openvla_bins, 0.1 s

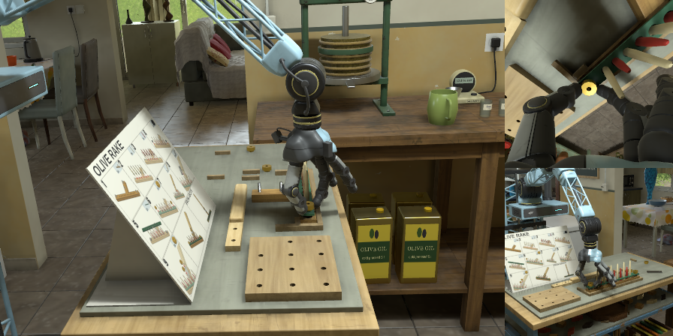R 128 76 1216, 6 94 34, 75 -27 61, 23, tips 0 -23 175, 30 116 164, 0 23 178, -30 116 164. Base. Camera 565, -5 -94 -34

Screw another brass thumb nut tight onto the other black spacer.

128 128 128 130 163 141 11 128 128 128 128 125 130 128 128 128 128 125 130 128 128 128
